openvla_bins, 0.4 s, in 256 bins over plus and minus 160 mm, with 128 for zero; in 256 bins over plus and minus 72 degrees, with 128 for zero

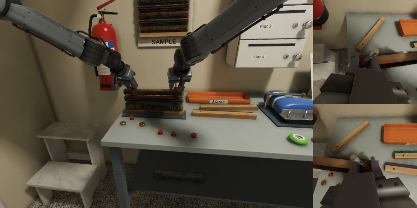R 93 -86 780, -6 40 91, 99 -7 10, 36. L -123 -93 808, 28 42 87, 92 14 -36, 33. Base. Camera 402, -3 -91 -41

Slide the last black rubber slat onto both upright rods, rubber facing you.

129 128 124 128 128 128 97 127 128 125 128 128 128 98 128 128 128
